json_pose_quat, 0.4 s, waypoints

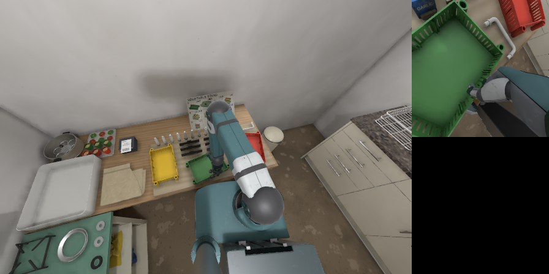R 316 108 69, -28 55 -79, 15 -79 -60, 0, tips 42 53 114, 19 41 63, 5 40 110. Base. Head -4 58. Camera 9 169 1080, 53 -3 -84, -6 -100 0
{"arm": {"position": [0.316, 0.108, 0.069], "rotation": [0.305, -0.939, -0.114, 0.110], "gripper": 0.000, "thumb": [0.042, 0.053, 0.114], "index": [0.019, 0.041, 0.063], "middle": [0.005, 0.040, 0.110]}, "base": [0.000, 0.000, 0.000], "head": [-0.064, 1.006]}

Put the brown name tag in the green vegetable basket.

{"arm": {"position": [0.315, 0.108, 0.068], "rotation": [0.301, -0.938, -0.099, 0.141], "index": [0.024, 0.044, 0.064], "middle": [0.005, 0.043, 0.115]}}
